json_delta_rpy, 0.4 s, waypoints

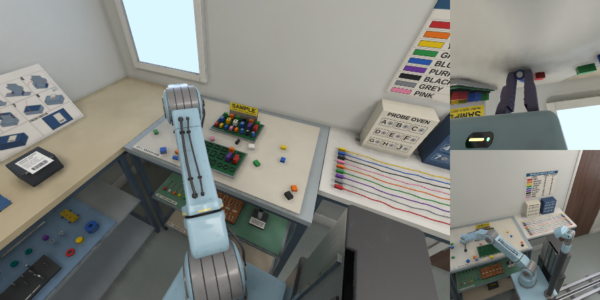R 517 -573 25, 9 -54 -84, 99 15 1, 14. Base. Head -63 43. Camera -22 111 626, 33 -65 -68, -89 -45 0

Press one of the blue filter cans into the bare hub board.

{"arm": {"position": {"x": -1.2, "y": 0.5, "z": 23.0}, "rotation": {"roll": 0.0, "pitch": 0.1, "yaw": 0.0}, "grip": 0.00}, "base": {"forward": -0.3, "left": 0.0, "turn_left": 0.0}, "head": {"pan": 0.8, "tilt": -0.2}}
